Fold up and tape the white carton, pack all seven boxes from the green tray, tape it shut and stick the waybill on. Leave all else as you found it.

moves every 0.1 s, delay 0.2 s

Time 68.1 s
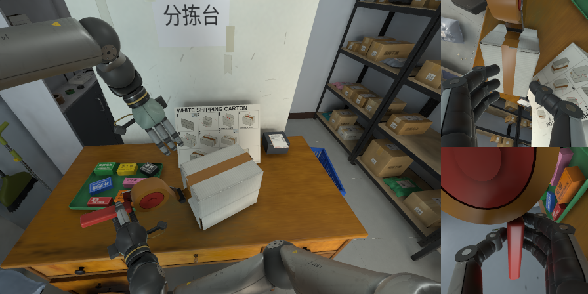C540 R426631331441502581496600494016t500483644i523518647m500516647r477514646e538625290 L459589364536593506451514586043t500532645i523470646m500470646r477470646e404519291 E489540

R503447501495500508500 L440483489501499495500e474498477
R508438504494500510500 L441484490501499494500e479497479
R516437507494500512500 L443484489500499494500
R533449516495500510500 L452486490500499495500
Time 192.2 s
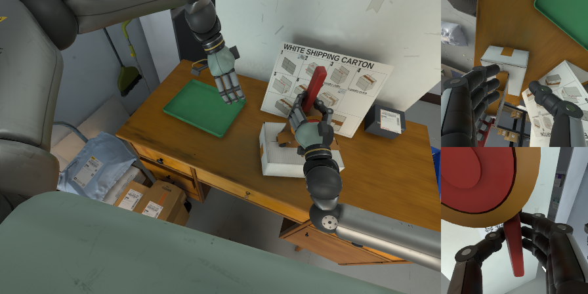C557 R562597350505487599400504505016t500482645i523515646m500515646r477516646e625598247 L510605374543589482507517598043t500531645i523470647m500470647r477470646e426537336 E515557

R470498501500500496500e470525504 L464476516e494481493
R476496500500500492500e476517505 L476484510499500499500e499485496
R478495500500500488500e478515503 L488492505e502491498
R474496500499500485500
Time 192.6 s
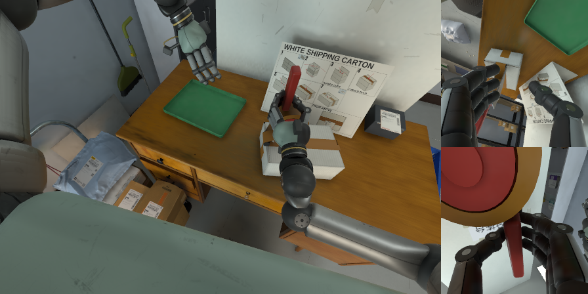C557 R548597351504487599400508505016t500482645i523515646m500515646r477516646e611612248 L493593383547586480507519598043t500531645i523470647m500470647r477470646e419526332 E515557

R462501501499500478500
R450506502498500471500e459516513
R445515502498500467500e454518508
R445523502498500465500i500485495
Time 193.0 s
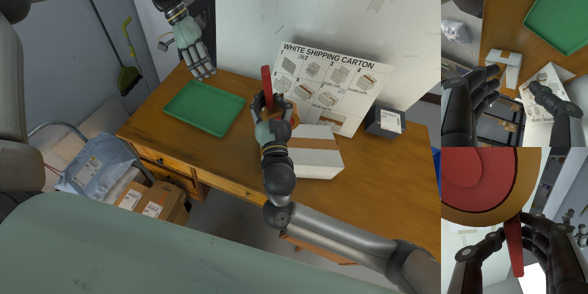C557 R533597352501488599406535505016t500482644i523515646m500515646r477516646e599619251 L490592384547586480507519598043t500531645i523470647m500470647r477470646e419523331 E515557

R449531502498500465500
R453536502498500466500 L503500497
R457543501497500466500 L511502493501500501500
R461548501497500466500i500482493m500482493e469502508 L520505488501500502500
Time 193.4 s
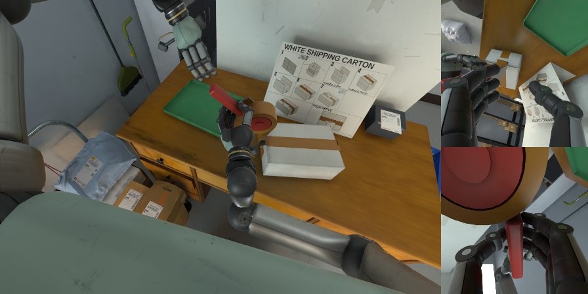C557 R510609354496492600435576503016t500483644i523517647m500516647r477516646e581625254 L491592384547586480507519598043t500531645i523470647m500470647r477470646e419523331 E515557

R469554500498500466500e474501506 L534508481502500504500
R479554500498500468500e478501502 L546511476503501506500
R487545499498500475500e483501500 L553514472503501507500
R492531499498500482500e487500501 L556514471503501506500
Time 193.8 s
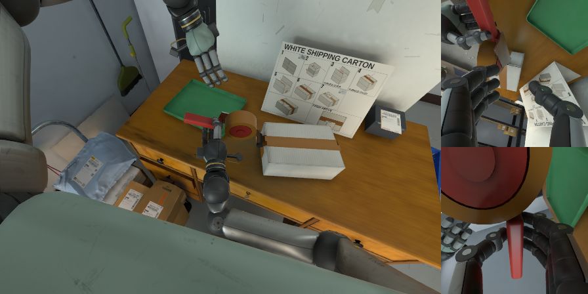C557 R495632355494498600479598501016t500483644i523517647m500516647r477515646e568627257 L502595378543588481506518598043t500531645i523470647m500470647r477470646e422525332 E515557

R496514499 L555515471503501506500
R499503498499500497500 L554517472503501506500
L554521474502501505500
R501498499 L553526477502501504500
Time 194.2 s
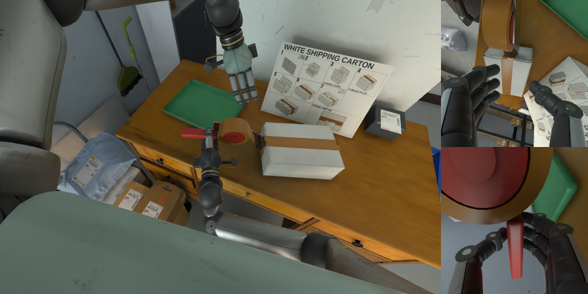C557 R491644355494501600500600499016t500483644i523517647m500516647r477516646e561628256 L528604365532593485506514599043t500531645i523470647m500470647r477470646e441527336 E515557

L551530481
R500498499500500498500 L550534483501500501500
L548536484501500501500
R500498499t500527487i500481492 L548537484501500501500
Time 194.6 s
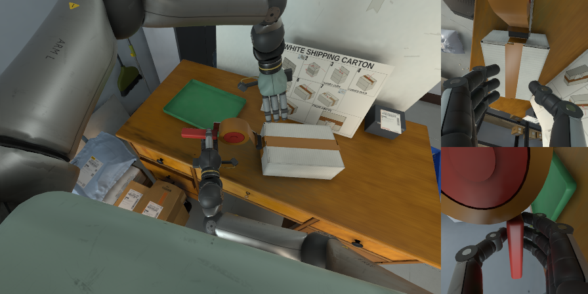C557 R491643355494501600500600499016t500483644i523517647m500516647r477516646e561628257 L550617357528595486507513599043t500531645i523470647m500470647r477470646e463534336 E515557

L544538486
L536538488501500500500
L521534492
L507529497
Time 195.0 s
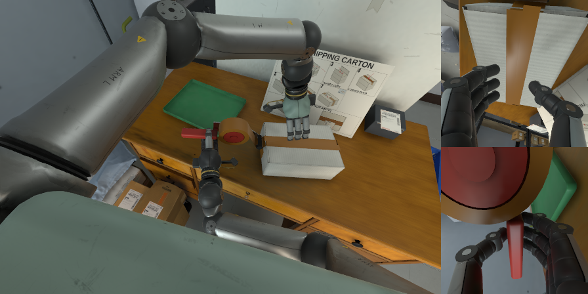C557 R491643355494501600500600499016t500483644i523517647m500516647r477516646e560628257 L567632352526595486507512599043t500531645i523470647m500470647r477470646e479542332 E515557

L499521499
L498515499
L498510498
L498509497499500501500t500503501
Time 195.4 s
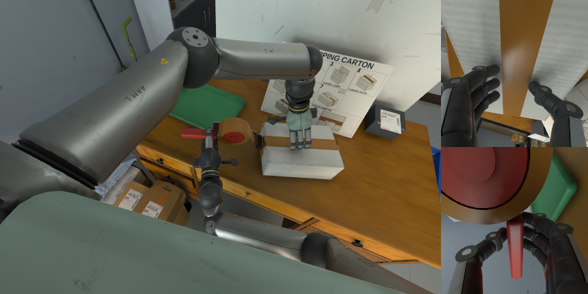C557 R491643355494501600500600499016t500483644i523517647m500516647r477516646e561628257 L571642352527595487507511599042t500530644i523470647m500470647r477470646e487550328 E515557

Lt500503501
Lt500504501
hold
Lt500505502
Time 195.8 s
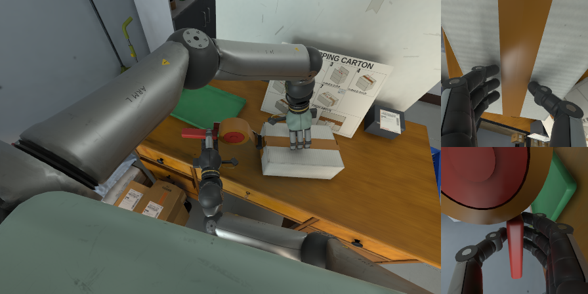C557 R491643356494501600500600499016t500483644i523517647m500516647r477516646e561628257 L571642352527596488507510599042t500529644i523470646m500470647r477470646e488550329 E515557

hold
R501499500 Lt500505502
Lt500506502
hold
Ri500480491m500481492r500482492 Lt500507503
hold
R503499499 Li500501501
R508499499 Lt500508503
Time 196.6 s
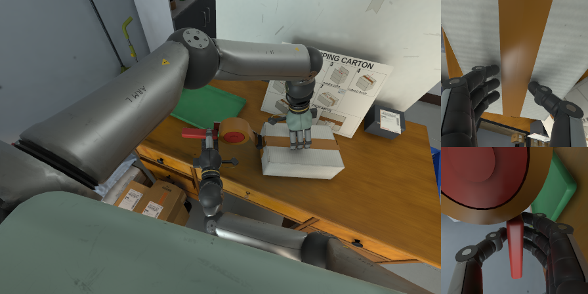C557 R492643356494501600500600499016t500483644i523517647m500516647r477516646e561628257 L571642352527596488507510599042t500530644i523470646m500470647r477470646e488550329 E515557

R510501499
R508505500 Lt500509502i500501500
R506510500
R505513500 Lt500510502
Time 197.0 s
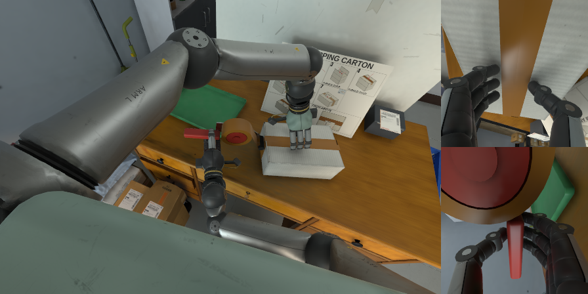C557 R494644355494501600500600499016t500483644i523518647m500516647r477515646e564628257 L571642352527596489507510599042t500530645i523470647m500470647r477470646e488550329 E515557

R504513500
R503513500
R500508500 Lt500510502
R495500501500500500500t500526487i500478490r500484493 Lt500511502
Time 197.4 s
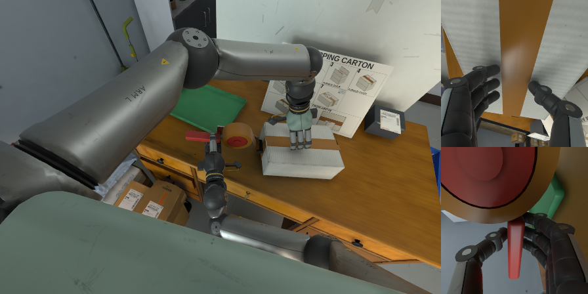C557 R495649355494501600500600499016t500483644i523518647m500516647r477514646e563628256 L571642352527596489507510599042t500530645i523470647m500470647r477470646e488550329 E515557

R490494501500500502500
R487493500500500502500
R489494500500500501500
Lt500512502
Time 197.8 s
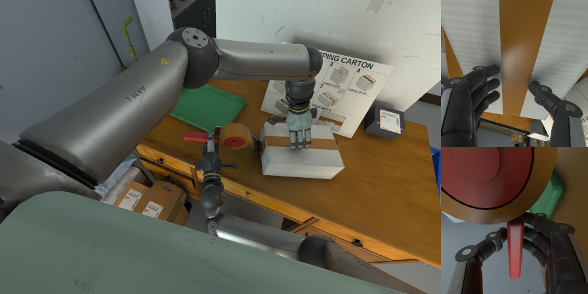C557 R491649356494501600497600499016t500483644i523518647m500516647r477515646e560628256 L571642352527596489507510599042t500530645i523470647m500470647r477470646e487550329 E515557

Lt500512501
hold
Lt500512501
L498503499i500499500
L497492499t500512502
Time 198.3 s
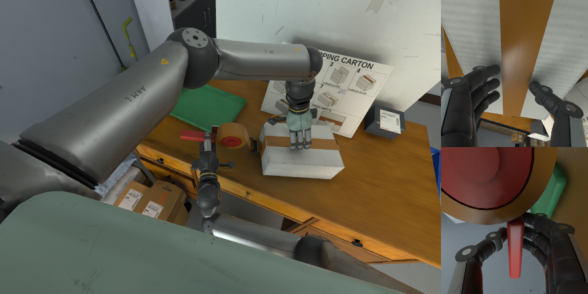C557 R489649356494501600496600499016t500483644i523518647m500516647r477515646e557628256 L571642352527596489507510599043t500531644i523471647m500470647r477470646e488550329 E515557

L493475501
L487454502t500500501
R498497498500500499500 L475448506499500499500t500493499
R498498498 L460454512499500498500t500491499
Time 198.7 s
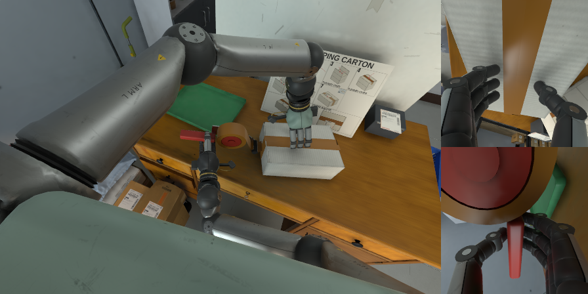C557 R489649355494501600496600499016t500483644i523518647m500516647r477515646e557628255 L569638351526596487507511599053t500541646i523470647m500470647r477470646e485547329 E515557

L450462517499500497500
L446464519498500497500t500495499
L446466519498500497500
L447470519498500497500e452483502
